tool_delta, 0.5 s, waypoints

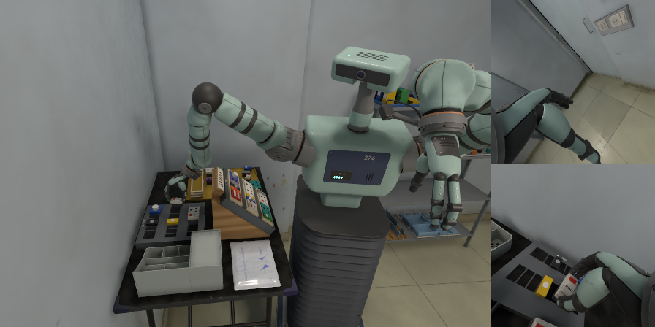R -266 653 923, -1 98 -17, -100 0 8, 39, tips 12 14 104, 17 65 105, 3 66 105. L 301 281 388, 0 100 0, 12 0 99, 81, tips 13 10 103, 18 -89 104, 3 -90 105. Base. Camera 783, 0 47 88, 100 -1 0

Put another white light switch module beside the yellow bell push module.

R566508555503500480486t501522495i500485497m500492498 L500500500 B500500500
